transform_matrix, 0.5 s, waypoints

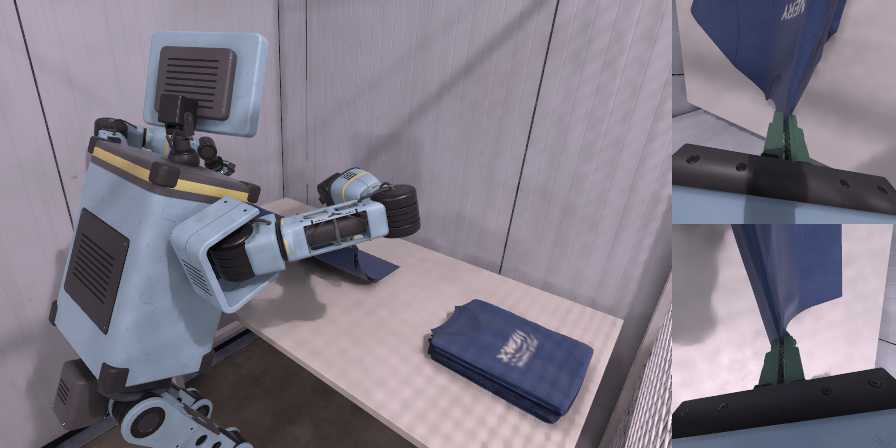R 516 -166 993, 38 -1 -93, 93 2 38, 4. L 512 461 993, 37 0 -93, -93 0 -37, 4. Base. Camera -365 -880 1560, 69 60 -41, 67 -74 2
right matrix: -0.011 0.927 0.376 0.516 1.000 0.015 -0.010 -0.166 -0.015 0.376 -0.927 0.993; gripper: 0.004
left matrix: 0.000 -0.927 0.374 0.512 -1.000 -0.001 -0.003 0.461 0.003 -0.374 -0.927 0.993; gripper: 0.004
base: 0.000 0.000 0.000

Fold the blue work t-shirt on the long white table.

right matrix: -0.017 0.917 0.399 0.475 1.000 0.019 0.000 -0.166 -0.008 0.399 -0.917 0.949; gripper: 0.000
left matrix: -0.001 -0.917 0.398 0.471 -1.000 0.000 -0.001 0.461 0.001 -0.398 -0.917 0.949; gripper: 0.006
